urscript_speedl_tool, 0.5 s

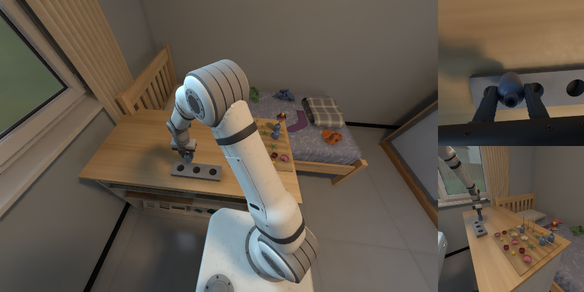R -166 656 441, 1 100 0, 99 -1 -12, 38. Base. Camera 757, 0 79 61, 100 0 0

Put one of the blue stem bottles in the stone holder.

speedl(in_tool([-0.024, -0.077, 0.024, 0.00, 0.00, 0.00]), a=5)
rq_move(255)
set_base([0.000, 0.000, 0.000])
